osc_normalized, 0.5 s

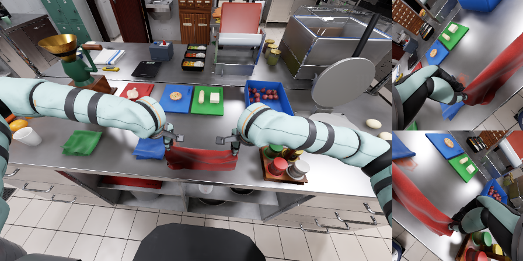R 388 -87 1000, -21 0 -98, 98 1 -21, 0, tips 13 31 105, 17 41 105, 4 39 105. L 388 130 1000, -21 0 -98, -98 2 21, 0, tips 14 -29 105, 19 -40 105, 6 -39 106. Base. Head 6 46. Camera 110 8 1423, 64 7 -77, 10 -100 -1

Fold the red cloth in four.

[0.061, 0.001, -0.083, 0.000, 0.000, 0.000, 1.00, 0.000, 0.000, 0.000, 0.000, 0.000, 0.000, 0.000, 0.000, 0.000, 0.067, 0.002, -0.084, 0.000, 0.000, 0.000, 1.00, 0.000, 0.000, 0.000, 0.000, 0.000, 0.000, 0.000, 0.000, 0.000, 0.000, 0.000, 0.000, 0.000, 0.000]
